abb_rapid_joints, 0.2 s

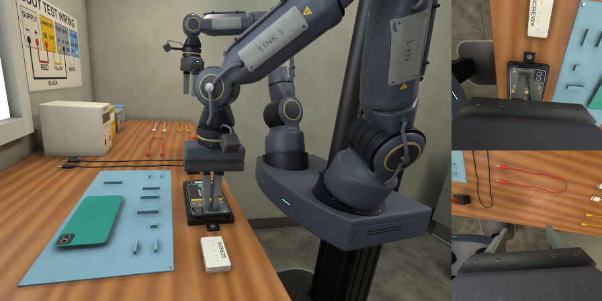R joints -1 0 -11 95 -20 81 -16, 370 -360 1037, 1 -1 -100, 14 -99 1, 80. L joints -10 29 4 111 -29 49 -62, 419 144 850, 1 0 -100, 99 -11 1, 7. Torso joints 437. Camera 550 571 1085, -33 -90 -27, -94 32 7
T_ROB_R: MoveAbsJ [-1.5,0.2,-11.4,94.9,-20.3,81.4,-15.8], vmax, fine, tool0;
T_ROB_R: g_MoveTo 80.0;
T_ROB_L: MoveAbsJ [-9.7,28.5,4.3,110.6,-28.9,49.2,-61.9], vmax, fine, tool0;
T_ROB_L: g_MoveTo 6.9;
Set_torso [436.9];

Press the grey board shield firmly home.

T_ROB_L: MoveAbsJ [-9.7,28.9,4.1,110.7,-29.1,48.7,-61.7], vmax, fine, tool0;
T_ROB_L: g_MoveTo 8.4;
